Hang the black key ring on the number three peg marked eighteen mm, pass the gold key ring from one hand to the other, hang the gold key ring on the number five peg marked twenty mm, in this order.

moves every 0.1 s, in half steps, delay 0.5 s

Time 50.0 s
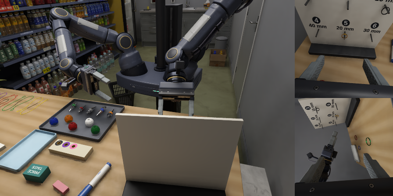C530 R457581407580524444487596523081e385525501 L514587364489559420401500514080e575499430

hold
hold
hold
hold
hold
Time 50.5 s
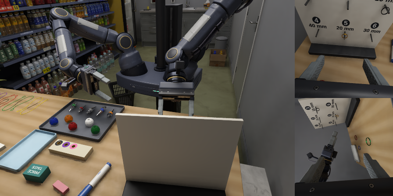C530 R457581407580524444487596523081e385525501 L514587364489559420401500514080e575499430

hold
hold
hold
hold
hold
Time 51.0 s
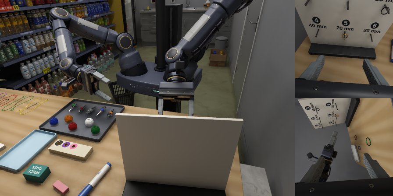C530 R457581407580524444487596523081e385525501 L514587364489559420401500514080e575499430

hold
hold
hold
hold
hold
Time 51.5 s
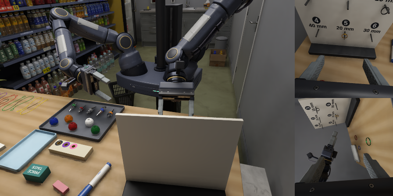C530 R457581407580524444487596523081e385525501 L514587364489559420401500514080e575499430

hold
hold
hold
hold
hold
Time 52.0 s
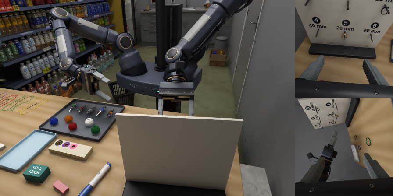C530 R457581407580524444487596523081e385525501 L514587364489559420401500514080e575499430

hold
hold
hold
hold
hold
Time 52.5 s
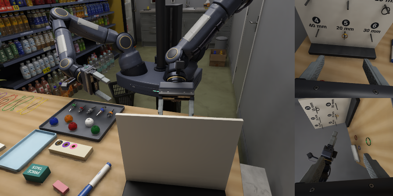C530 R457581407580524444487596523081e385525501 L514587364489559420401500514080e575499430

done
